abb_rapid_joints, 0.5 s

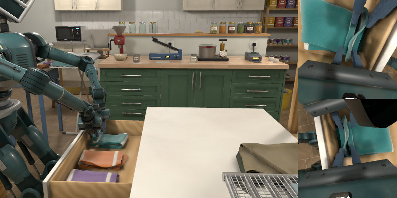R joints 79 28 -120 89 -81 27 -40, 446 -35 739, 4 51 -86, 100 0 5, 22. L joints 70 21 -104 83 73 -60 -23, 460 52 723, 5 -12 -99, -100 1 -5, 27. Torso joints 383. Base. Camera 794 -1320 1312, -5 96 -28, 100 5 0
T_ROB_R: MoveAbsJ [78.6,27.9,-119.7,88.8,-80.9,27.4,-39.7], vmax, fine, tool0;
T_ROB_R: g_MoveTo 21.9;
T_ROB_L: MoveAbsJ [69.9,21.2,-104.2,82.7,73.0,-59.6,-23.4], vmax, fine, tool0;
T_ROB_L: g_MoveTo 26.6;
Set_torso [382.5];
Set_base [0.0,0.0,0.0];

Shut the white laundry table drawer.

T_ROB_R: MoveAbsJ [81.4,29.0,-119.4,91.7,-81.1,28.9,-37.7], vmax, fine, tool0;
T_ROB_R: g_MoveTo 26.9;
T_ROB_L: MoveAbsJ [71.4,22.1,-103.4,84.9,73.6,-61.2,-22.7], vmax, fine, tool0;
T_ROB_L: g_MoveTo 29.6;
